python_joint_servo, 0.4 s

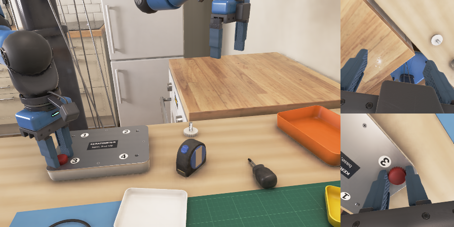R joints -1 9 86 0 -95 158, 496 -210 49, 0 0 -100, 38 -92 0, 29. L joints 3 29 86 0 -115 -3, 589 246 206, 0 0 -100, 0 -100 0, 94. Torso joints 817. Base. Camera 983 -314 371, -67 58 -47, 67 74 -4
right.servo_j([-0.014, 0.165, 1.498, 0.001, -1.664, 2.765])
right.gripper.move(0.029)
left.servo_j([0.059, 0.497, 1.503, 0.000, -2.001, -0.059])
left.gripper.move(0.094)
torso.move(0.817)
base.move(0.000, 0.000, 0.000)

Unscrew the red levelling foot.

right.servo_j([-0.015, 0.166, 1.497, 0.000, -1.664, 1.891])
right.gripper.move(0.023)
left.servo_j([0.059, 0.498, 1.502, 0.000, -2.000, -0.059])
